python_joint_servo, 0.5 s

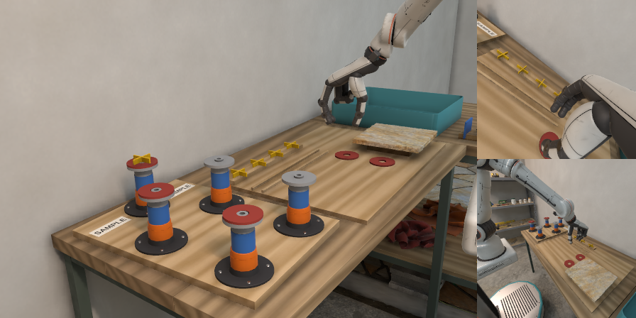R joints 40 17 111 39 33 -81, 567 -304 972, 0 1 -100, 100 -10 0, 59, tips 21 26 177, 34 106 178, 9 107 178, -14 57 94, -30 55 85. Torso joints 541. Base. Camera 151 1050 1355, 47 -81 -34, -87 -49 -4
arm.servo_j([0.703, 0.297, 1.945, 0.679, 0.572, -1.405])
arm.gripper.move(0.059)
arm.move_thumb(0.021, 0.026, 0.177)
arm.move_index(0.034, 0.106, 0.178)
arm.move_middle(0.009, 0.107, 0.178)
arm.move_ring(-0.014, 0.057, 0.094)
arm.move_little(-0.030, 0.055, 0.085)
torso.move(0.541)
base.move(0.000, 0.000, 0.000)

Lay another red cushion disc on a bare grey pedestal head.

arm.servo_j([0.792, 0.521, 1.829, 0.873, 0.546, -1.678])
arm.move_thumb(0.022, 0.027, 0.177)
arm.move_index(0.033, 0.107, 0.178)
arm.move_little(-0.030, 0.056, 0.085)
